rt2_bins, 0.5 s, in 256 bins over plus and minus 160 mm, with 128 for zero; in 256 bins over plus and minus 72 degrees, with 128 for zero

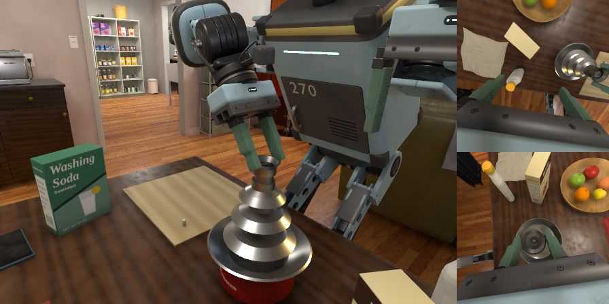R 500 190 242, -5 53 -84, 100 9 -1, 48. L 463 386 327, 0 0 -100, 0 -100 0, 110. Camera 798 474 407, -57 -74 -36, -79 61 3

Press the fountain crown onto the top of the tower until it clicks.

0 128 128 119 128 128 128 171 128 128 128 128 128 128 0
